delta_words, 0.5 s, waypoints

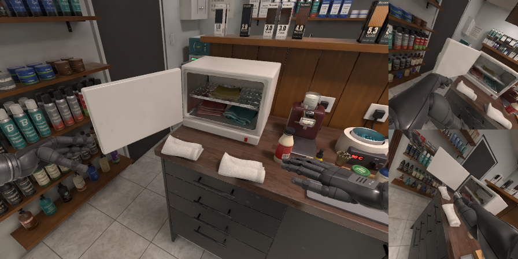R 282 382 286, -19 94 29, -53 -34 78, 30, tips 56 104 74, 27 143 97, 4 153 102, -18 144 97, -40 123 85. L -293 316 386, 85 43 31, 34 0 -94, 96, tips 15 12 123, 21 -105 125, 4 -106 125, -12 -107 122, -28 -105 102. Base. Head 26 31. Camera 1458, 0 53 85, 100 0 0

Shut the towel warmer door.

R left 2 away 1i500500500m500500500r500500500l500500501 L left 2 down 1 away 1 tipaway 0t500500500i500499500r500500500l500500500 B506575500
